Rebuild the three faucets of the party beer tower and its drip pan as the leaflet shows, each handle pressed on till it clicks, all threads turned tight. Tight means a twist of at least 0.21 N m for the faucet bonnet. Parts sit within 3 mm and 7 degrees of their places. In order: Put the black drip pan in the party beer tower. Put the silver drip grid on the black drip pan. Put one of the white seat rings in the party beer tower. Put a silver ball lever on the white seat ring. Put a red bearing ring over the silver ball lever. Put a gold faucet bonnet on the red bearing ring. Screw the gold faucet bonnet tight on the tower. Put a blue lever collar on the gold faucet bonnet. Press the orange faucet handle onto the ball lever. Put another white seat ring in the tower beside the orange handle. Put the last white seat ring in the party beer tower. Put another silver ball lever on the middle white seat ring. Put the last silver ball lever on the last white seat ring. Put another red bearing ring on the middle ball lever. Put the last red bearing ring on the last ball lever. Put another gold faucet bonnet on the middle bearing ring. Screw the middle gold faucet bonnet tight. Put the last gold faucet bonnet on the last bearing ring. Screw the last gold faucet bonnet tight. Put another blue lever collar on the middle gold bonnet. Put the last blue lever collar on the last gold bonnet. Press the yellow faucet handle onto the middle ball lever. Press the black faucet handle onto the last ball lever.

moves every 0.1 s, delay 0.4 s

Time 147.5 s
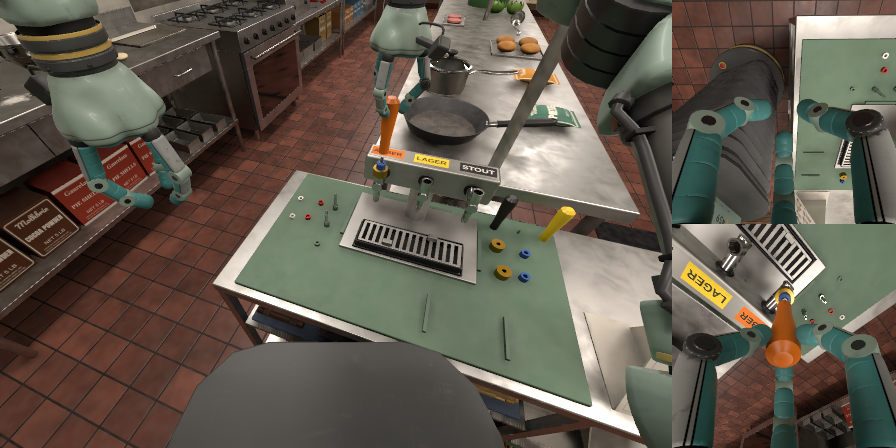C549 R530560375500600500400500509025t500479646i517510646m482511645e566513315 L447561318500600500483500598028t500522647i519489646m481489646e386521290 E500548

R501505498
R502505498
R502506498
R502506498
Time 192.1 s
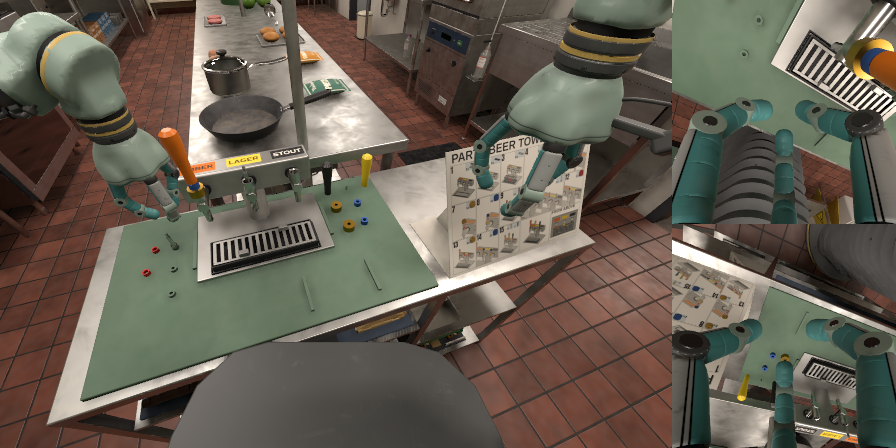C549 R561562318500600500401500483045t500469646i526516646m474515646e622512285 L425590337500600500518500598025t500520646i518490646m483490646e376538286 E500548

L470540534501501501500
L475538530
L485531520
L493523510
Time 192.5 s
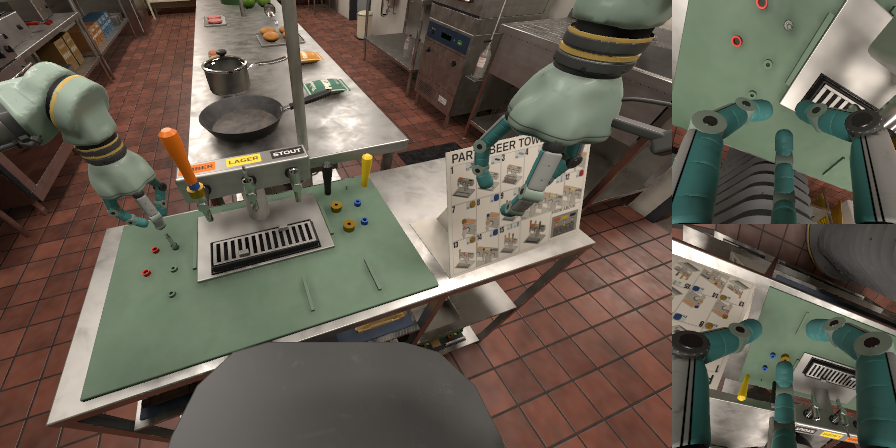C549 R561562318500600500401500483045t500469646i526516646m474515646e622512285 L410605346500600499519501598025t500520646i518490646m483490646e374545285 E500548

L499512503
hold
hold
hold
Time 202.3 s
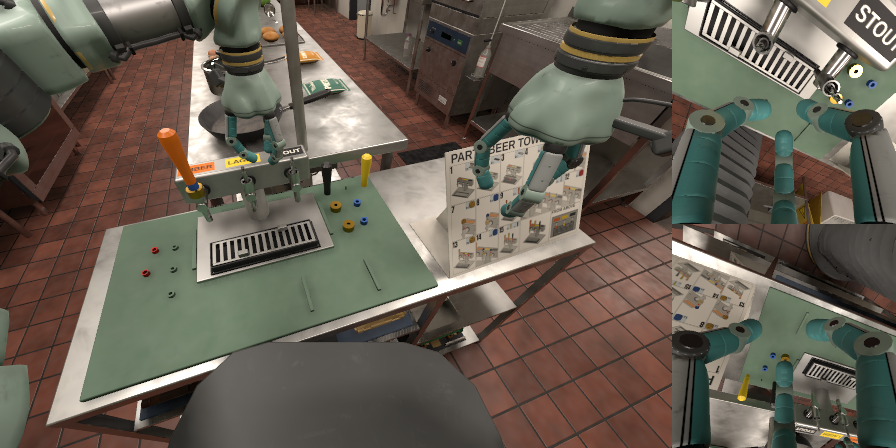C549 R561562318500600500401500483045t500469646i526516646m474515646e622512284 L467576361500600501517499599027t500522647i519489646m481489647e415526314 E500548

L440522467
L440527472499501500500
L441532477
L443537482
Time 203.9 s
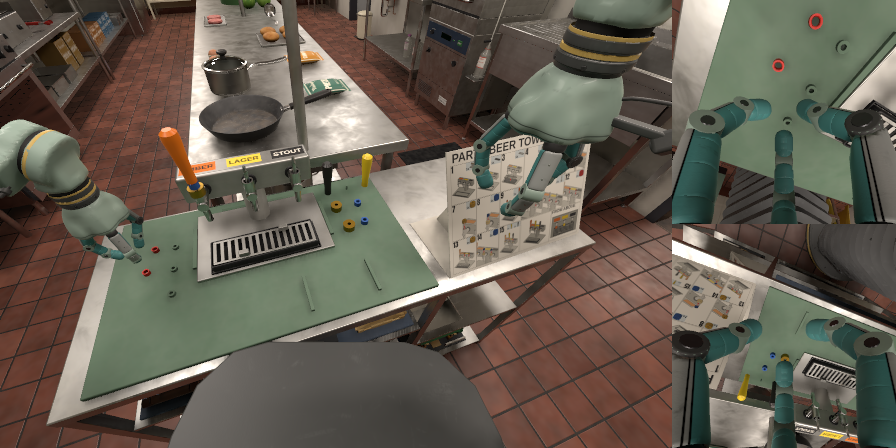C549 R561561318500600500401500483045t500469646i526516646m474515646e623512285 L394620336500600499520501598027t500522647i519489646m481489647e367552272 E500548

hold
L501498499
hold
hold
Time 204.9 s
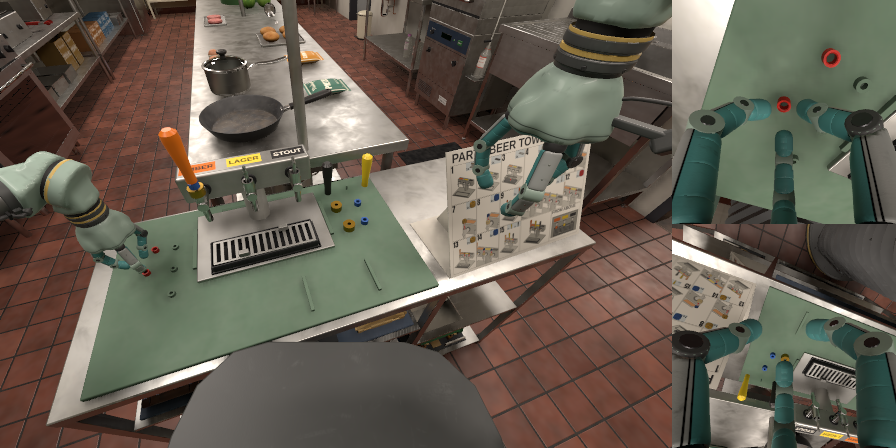C549 R561561318500600500401500483045t500469646i526516646m474515646e622512285 L389633338500600500521500598027t500522647i519489646m481489647e367557273 E500548

L502504497
L503510496
L503518495
L502521497
L501518498
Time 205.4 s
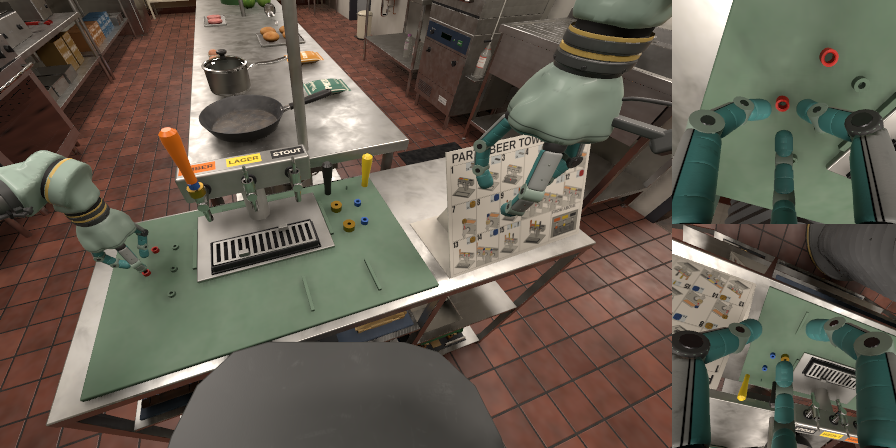C549 R561561318500600500401500483045t500469646i526516646m474515646e622512285 L389632338500600500521500598027t500522647i519489646m481489647e367556273 E500548

L500513499
hold
hold
L501500499t500501500
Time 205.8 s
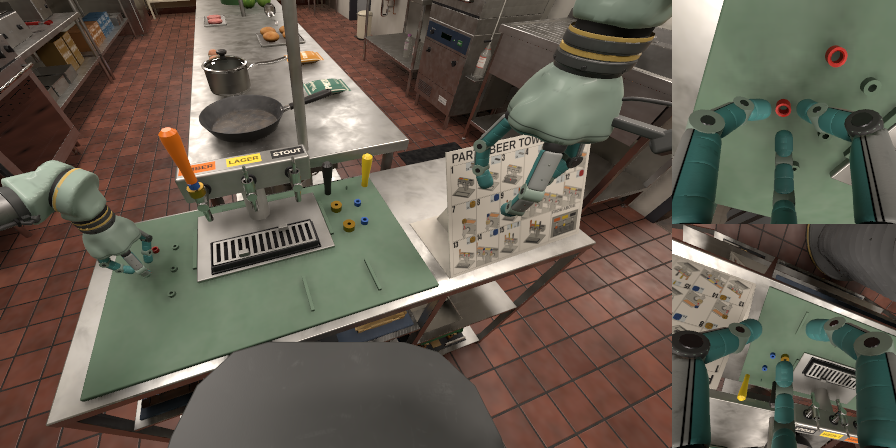C549 R561561318500600500401500483045t500469646i526516646m474515646e622512285 L390638338500600500521500598027t500522647i519489646m481489647e367559274 E500548

hold
hold
L501500499500501500500t500495500i496502500m504503500
L501500499500502500500
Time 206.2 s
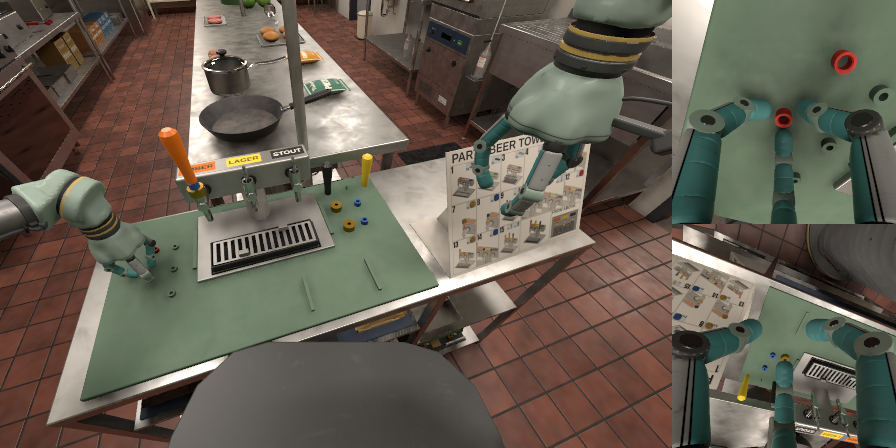C549 R561561318500600500401500483045t500469646i526516646m474515646e622512285 L390641338500600500520500598027t500521647i519489646m481489647e368560274 E500548

L501500499500503500500t500495500m504503500
L500500499500503501500t500495500i496502500m505504500
L499500500500503501500t500499500i499501500m502502499
L499500500501503501500t500495498i495503498m507505497
L499501500501503500500t500493497i492505496m511507495
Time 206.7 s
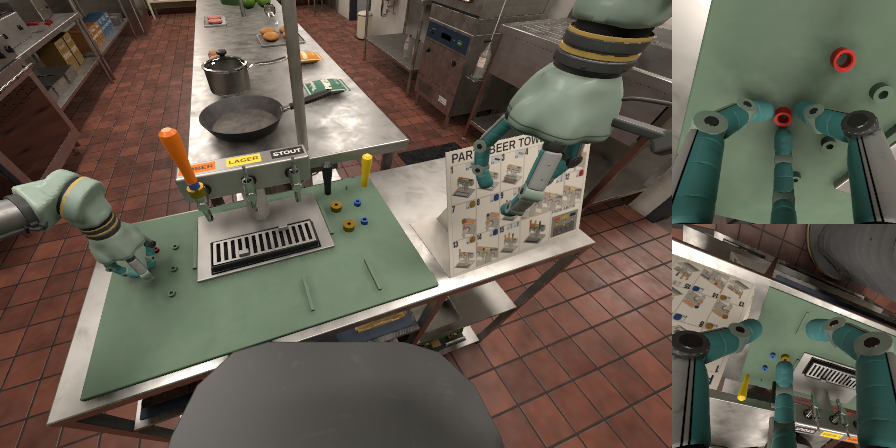C549 R561561319500600500401500483045t500469646i526516646m474515646e622512285 L390641338501600500522500598022t500518647i516491646m483490647e368560274 E500548

L500498499500503500500
L500490498m507504497
L502479498
L510463496
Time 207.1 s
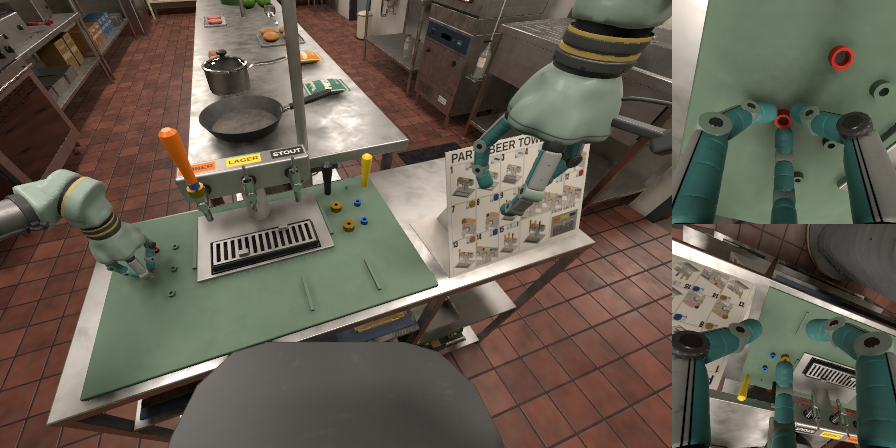C549 R561562319500600500401500483045t500469646i526516646m474515646e622512285 L390641338500600500525500597014t500514646i513493646m486492646e368560274 E500548

L520452492e498481498
L530446490500499500500e500479499
L536446489e502477503
L541447490500499500500e505479509
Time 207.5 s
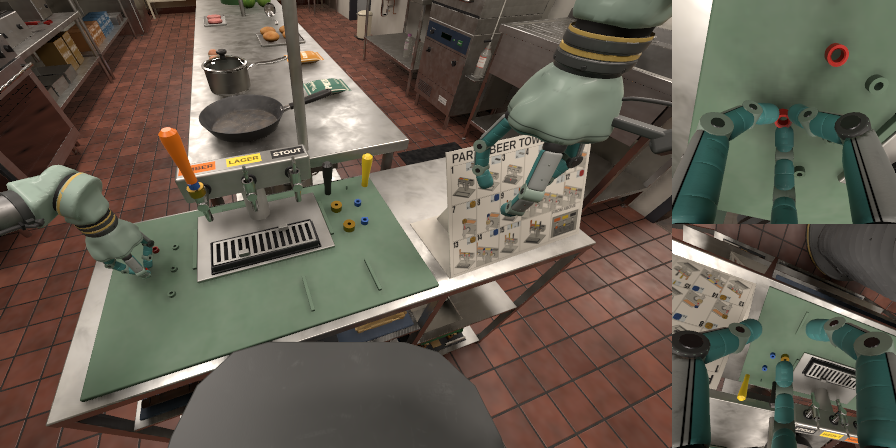C549 R561561318500600500401500483045t500469646i526516646m474515646e623512285 L390638337500600500527500596011t500513646i512493645m488493646e368559274 E500548

L543448491500499500500e508481514
L544448495
L544450497500499500500
L545451501499499500500
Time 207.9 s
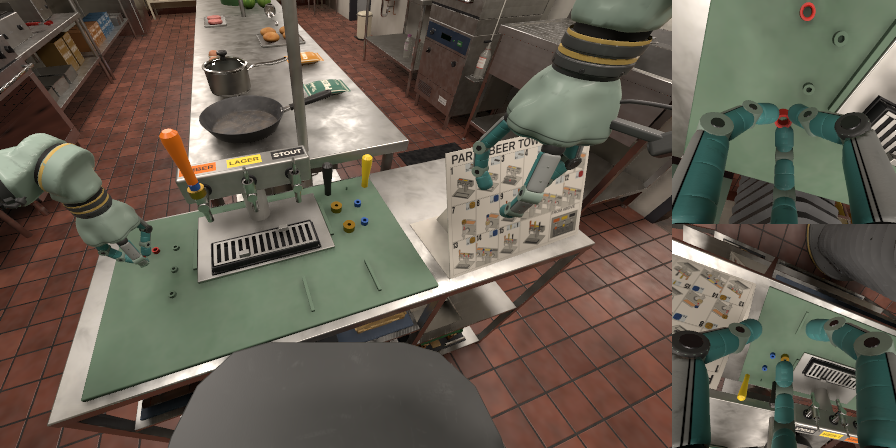C549 R561562318500600500401500483045t500469646i526516646m474515646e623512285 L400621335500600500526500596011t500513646i512493645m488493646e367553273 E500548

L546452504
L547453509499499500500
L547455513500499500500
L547457519500498500500
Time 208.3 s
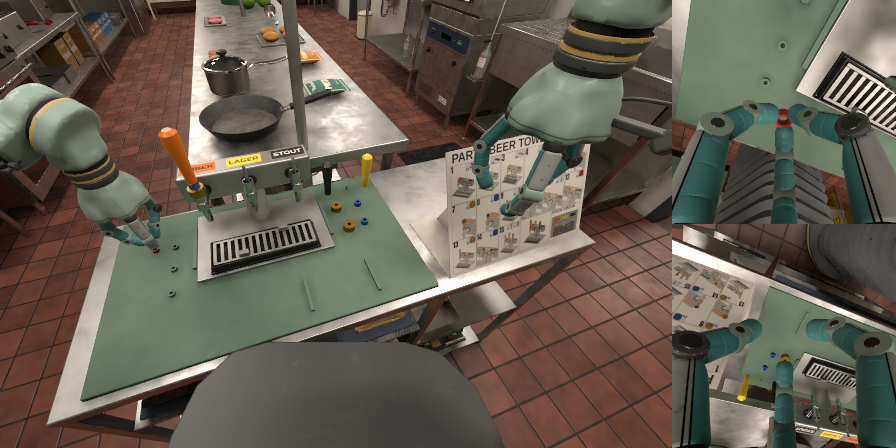C549 R561562318500600500401500483045t500469646i526516646m474515646e622512285 L415603333500600501525499597011t500513646i512493645m488493646e370546277 E500548

L547460524
L545465532
L543471538500499500500
L539479545
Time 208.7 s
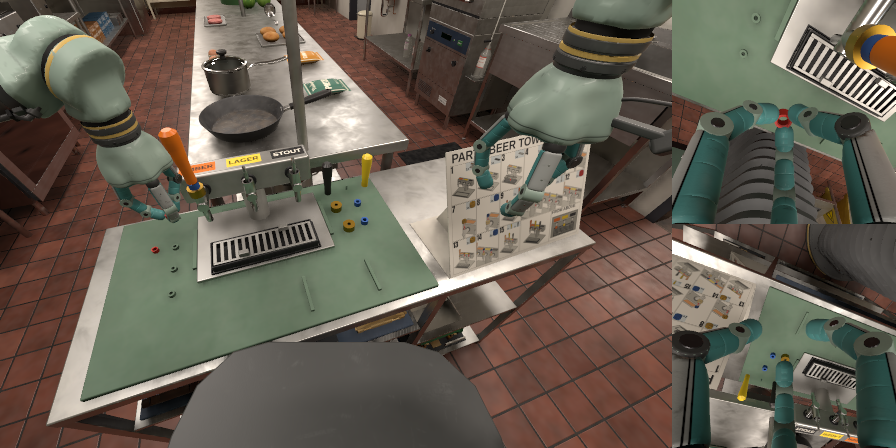C549 R561562318500600500401500483045t500469646i526516646m474515646e622512285 L431587337500600500524500597011t500513646i512493645m488493646e378537288 E500548

L534488550
L526501550501499500500
L519511545
L510518530
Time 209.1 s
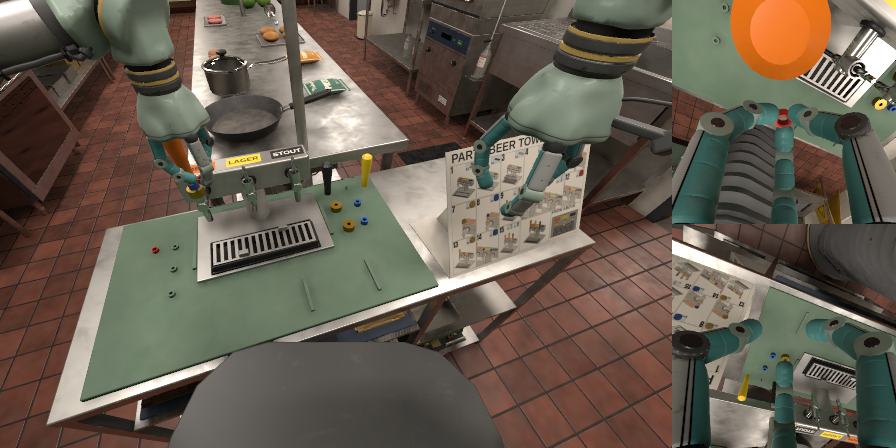C549 R561562318500600500401500483045t500469646i526516646m474515646e622512285 L446576348500600499522501597011t500513646i512493645m488493646e392528300 E500548

L504517514
L500512503501499499500
hold
hold
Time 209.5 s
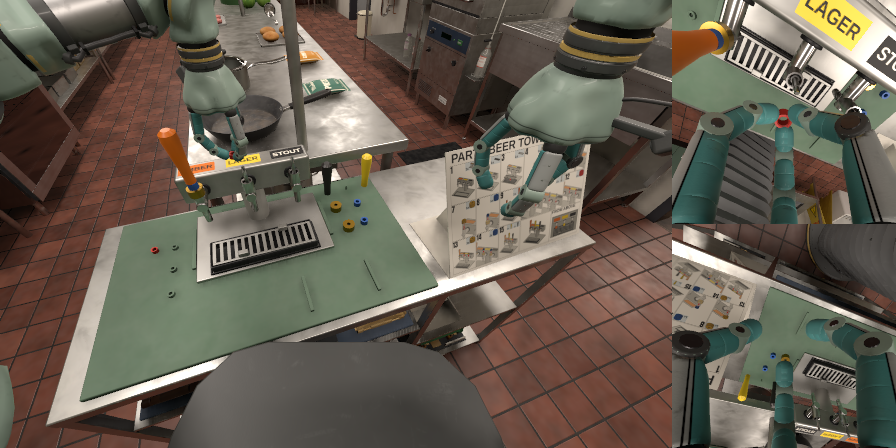C549 R561562318500600500401500483045t500469646i526516646m474515646e622512284 L455577365499600499521501598011t500513646i512493645m488493646e408526311 E500548

hold
hold
hold
L499499498
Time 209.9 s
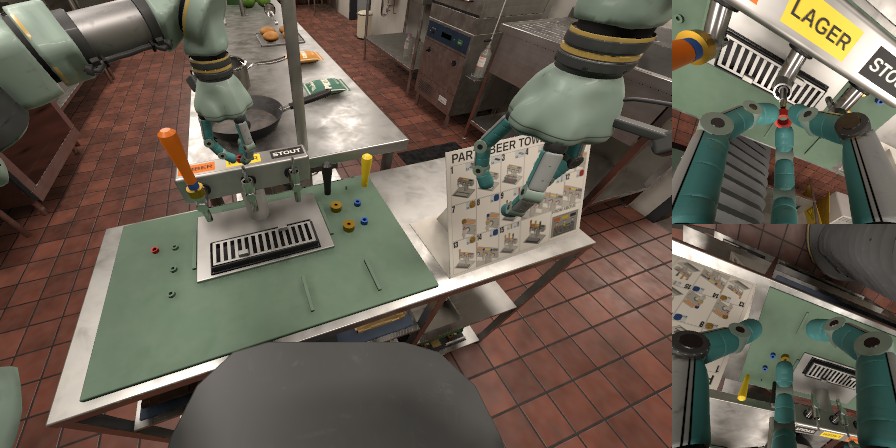C549 R561562318500600500401500483045t500469646i526516646m474515646e622512284 L456581367500600500521500598011t500513646i512493645m488493646e410529313 E500548

hold
L498499497
L499499498
hold
hold
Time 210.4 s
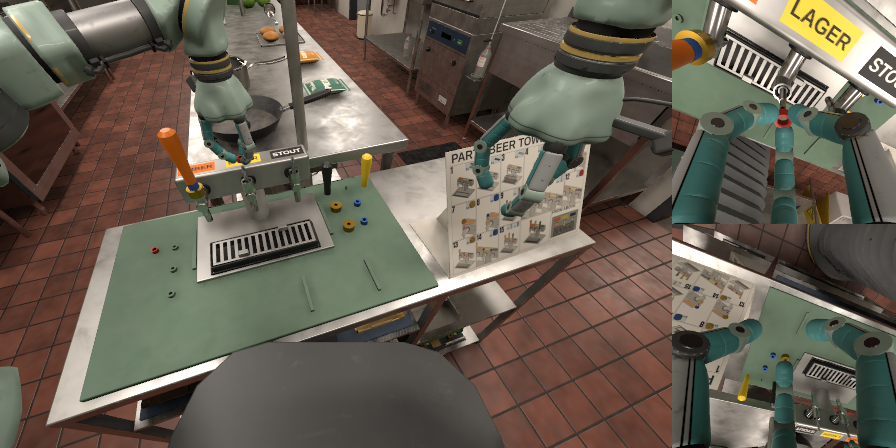C549 R561562318500600500401500483045t500469646i526516646m474515646e622512284 L455581367500600500520500598011t500513646i512493645m488493646e410529313 E500548

L500503499
L499507499
L499513499
L499516499
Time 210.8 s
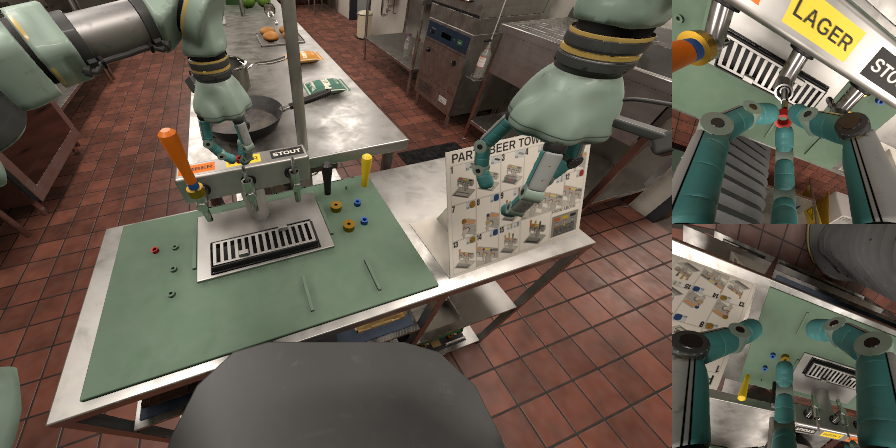C549 R561562318500600500401500483045t500469646i526516646m474515646e622512284 L455581367500600500520500598011t500513646i512493645m488493646e410530313 E500548

L500519499
L500520499
L500518499
L499516499
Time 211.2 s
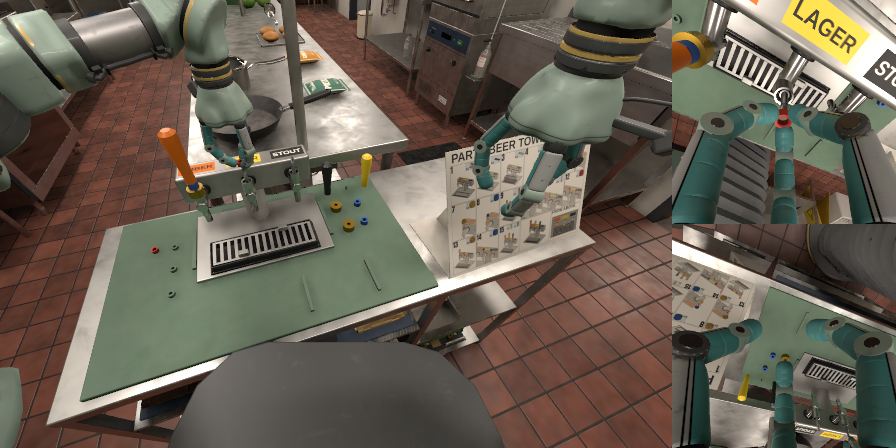C549 R561562318500600500401500483045t500469646i526516646m474515646e622512284 L455584367500600500520500598011t500513646i512493645m488493646e409531313 E500548

L499512499
L499508499
Lm507503496
hold
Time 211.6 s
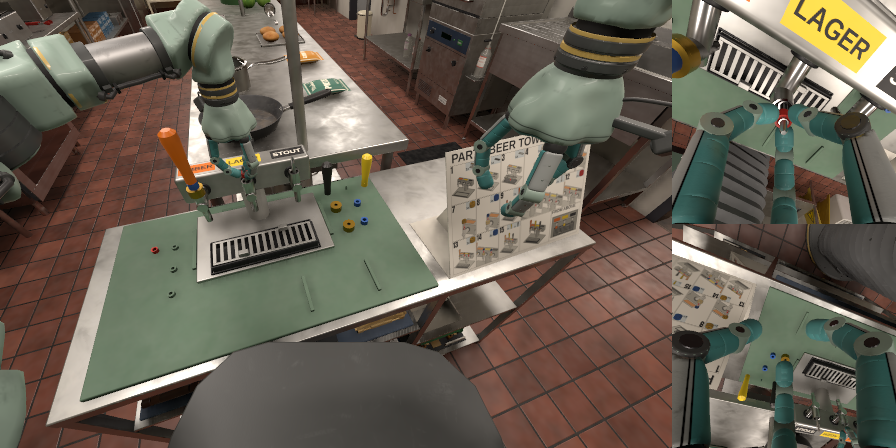C549 R561562318500600500401500483045t500469646i526516646m474515646e622512284 L455591367500600500520500598011t500513646i512493645m488493646e409535314 E500548

hold
hold
Lt500497499i497502499m503501499
Lt500501500i500500501m501500500
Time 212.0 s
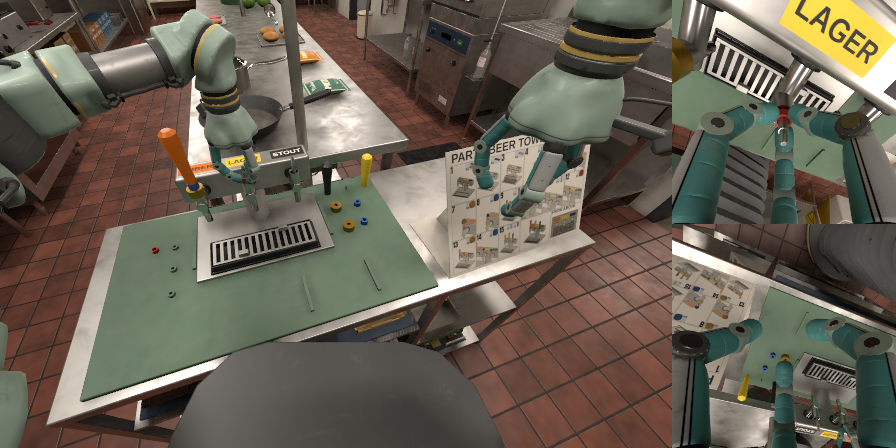C549 R561562318500600500401500483045t500469646i526516646m474515646e622512284 L455593367500600500521500598011t500513646i512493645m488493645e408537314 E500548

Lt500502500i502499500m499499500
Lt500503500i503499500m497499500
Lt500503500i504498500m497498500
hold
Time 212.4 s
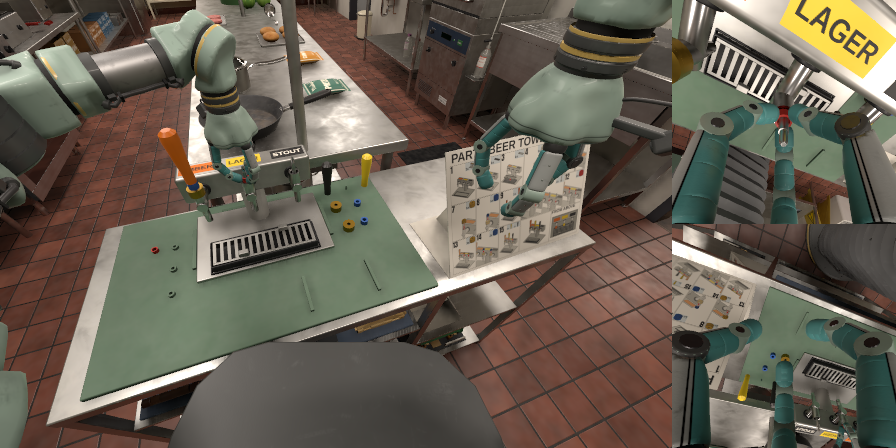C549 R561562318500600500401500483045t500469646i526516646m474515646e622512285 L455594367500600500521500598012t500513646i512493645m488493645e408537314 E500548

Li505498501m499499500
Lt500502500i502499501m499499500
L500498498t500503500i501499501m499499501
Li501499501m498499501
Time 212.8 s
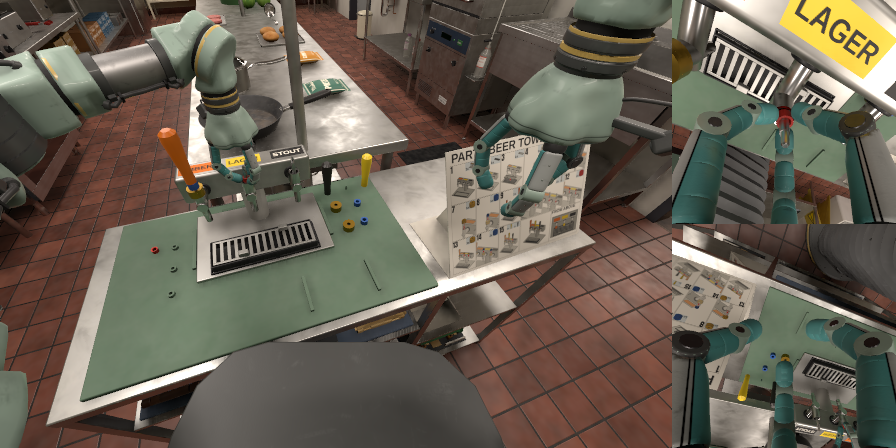C549 R561562318500600500401500483045t500469646i526516646m474515646e622512284 L455594367500600500521500598017t500517646i514493645m485492646e408537314 E500548

hold
hold
L500489499t500502500i502498500m498499500
L499478497
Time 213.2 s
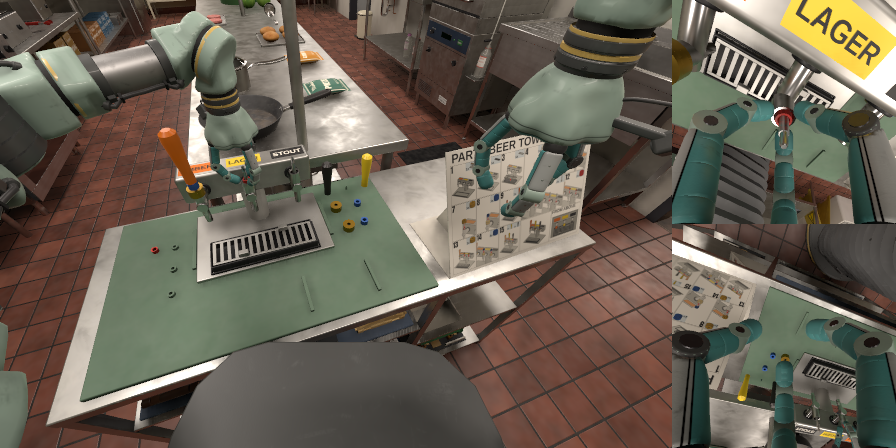C549 R561562318500600500401500483045t500469646i526516646m474515646e622512284 L455594367500600500521500598022t500519646i517491646m484491646e408538314 E500548

L498463490
L495456480
L489461463
L481474449
L471490441
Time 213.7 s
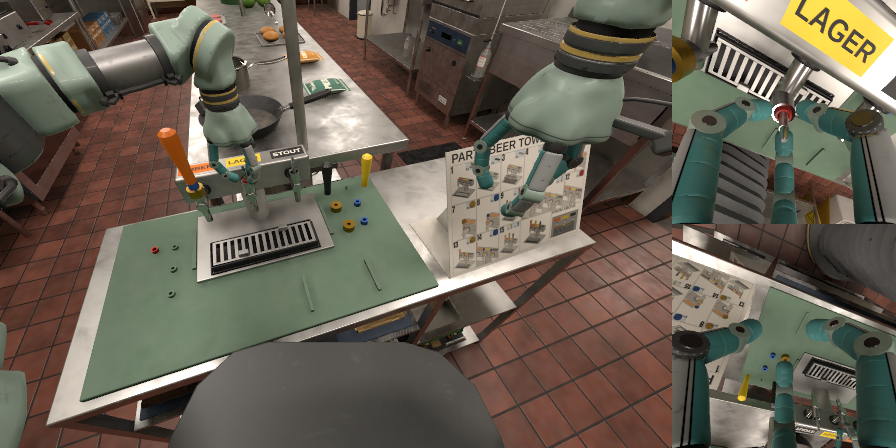C549 R561562318500600500401500483045t500469646i526516646m474515646e622512284 L455591367500600500520500598027t500522646i518489646m482490646e408536314 E500548

L463501442
L456512449
L451520458
L447529471
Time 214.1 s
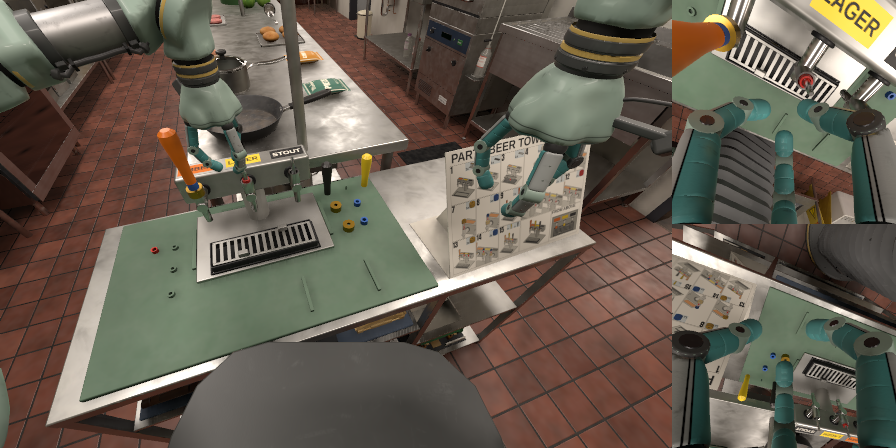C549 R561562318500600500401500483045t500469646i526516646m474515646e622512284 L452579357500600500520500598028t500522646i519489646m481489646e401528307 E500548

L445535482
L446539494
L447541502
L449543510
